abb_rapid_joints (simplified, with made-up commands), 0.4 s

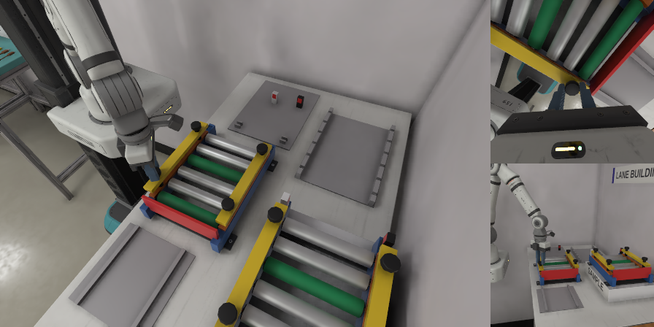R joints 25 11 133 0 36 112, 385 -154 977, 0 0 -100, 67 -74 0, 28. Torso joints 522. Base. Camera 797 -386 1501, -34 53 -78, 86 51 -3
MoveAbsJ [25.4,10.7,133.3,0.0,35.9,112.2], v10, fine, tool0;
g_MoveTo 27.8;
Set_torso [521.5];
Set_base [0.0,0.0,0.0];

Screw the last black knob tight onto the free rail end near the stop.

MoveAbsJ [25.2,10.9,132.8,0.0,36.8,165.2], v10, fine, tool0;
g_MoveTo 42.8;
Set_base [-0.2,0.0,0.0];
